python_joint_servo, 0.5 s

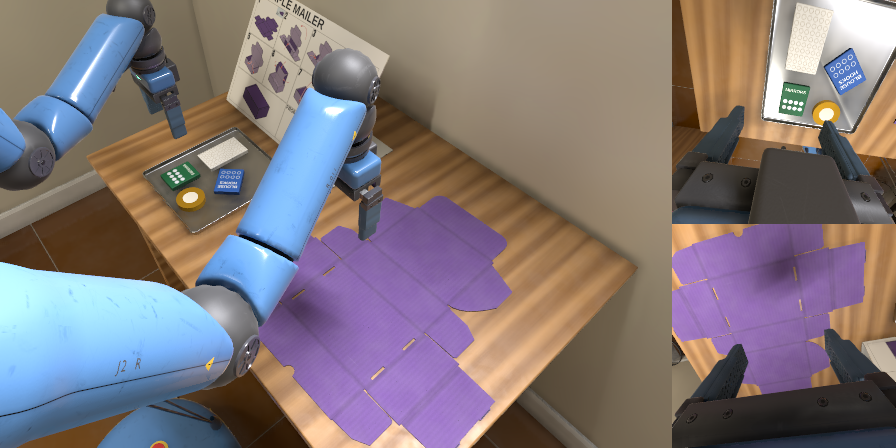R joints -23 24 91 0 -115 23, 526 -22 219, 0 0 -100, 0 100 0, 94. L joints 32 14 92 0 -106 -32, 454 450 145, 0 0 -100, 0 -100 0, 94. Torso joints 757. Base. Camera 203 -389 774, 41 49 -77, 76 -64 0
right.servo_j([-0.408, 0.418, 1.581, 0.000, -1.999, 0.408])
right.gripper.move(0.094)
left.servo_j([0.559, 0.247, 1.598, 0.000, -1.845, -0.558])
left.gripper.move(0.094)
torso.move(0.757)
base.move(0.000, 0.000, 0.000)

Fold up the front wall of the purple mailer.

right.servo_j([-0.390, 0.378, 1.614, 0.030, -1.960, 0.393])
right.gripper.move(0.085)
left.servo_j([0.490, 0.172, 1.663, 0.208, -1.856, -0.559])
left.gripper.move(0.054)
